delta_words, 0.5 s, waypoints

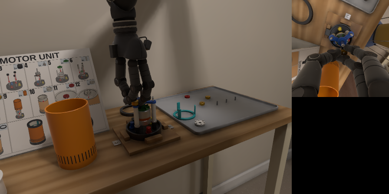R -49 177 506, 1 100 0, 67 -1 -74, 0, tips 0 -8 174, 15 19 177, -15 -7 169. Base. Camera 307, -2 32 95, 100 7 0

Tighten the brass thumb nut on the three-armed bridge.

R right 2 near 1 cw 20t500526484i500474489m500494496 B500500500
